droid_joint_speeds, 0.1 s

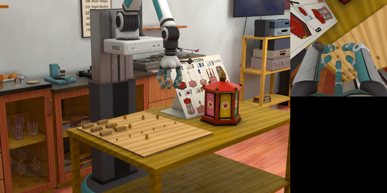R joints 15 35 108 0 37 75, 551 -134 185, 0 0 -100, -1 -100 0, 43, tips 0 -29 147, 28 -9 147, 18 24 147, -17 23 147, -28 -9 147. Torso joints 826. Base. Camera 1928 -1527 605, -73 65 -24, 67 75 0

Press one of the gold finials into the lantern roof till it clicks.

[0.26, 0.33, 0.10, 0.02, -0.42, -0.76, 0.73, 0.000, 0.000, 0.000, 0.000, 0.000, 0.000, 0.000, 0.000, 0.000, 0.000, 0.000, 0.000, 0.000, 0.000, 0.000, 0.000, 0.000, 0.000, 0.00]
